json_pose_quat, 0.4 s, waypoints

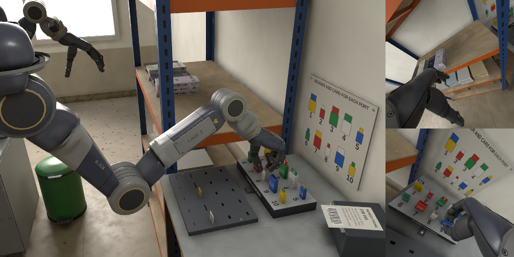R 626 -239 87, 3 0 -100, 96 -29 3, 12, tips 15 33 124, 23 60 125, 6 60 125, -10 40 66, -21 39 59. L 326 355 259, 0 0 -100, -100 0 0, 96, tips 15 12 123, 21 -106 124, 4 -106 125, -13 -107 122, -28 -104 102. Base. Camera 66 -790 583, 46 77 -44, 85 -52 -2
{"right": {"position": [0.626, -0.239, 0.087], "rotation": [0.009, 0.801, 0.598, 0.014], "gripper": 0.012, "thumb": [0.015, 0.033, 0.124], "index": [0.023, 0.060, 0.125], "middle": [0.006, 0.060, 0.125], "ring": [-0.010, 0.040, 0.066], "little": [-0.021, 0.039, 0.059]}, "left": {"position": [0.326, 0.355, 0.259], "rotation": [0.002, 0.707, -0.707, 0.000], "gripper": 0.096, "thumb": [0.015, 0.012, 0.123], "index": [0.021, -0.106, 0.124], "middle": [0.004, -0.106, 0.125], "ring": [-0.013, -0.107, 0.122], "little": [-0.028, -0.104, 0.102]}, "base": [0.000, 0.000, 0.000]}

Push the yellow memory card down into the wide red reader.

{"right": {"position": [0.496, -0.170, 0.054], "rotation": [0.001, 0.802, 0.597, 0.000], "middle": [0.007, 0.060, 0.125]}}
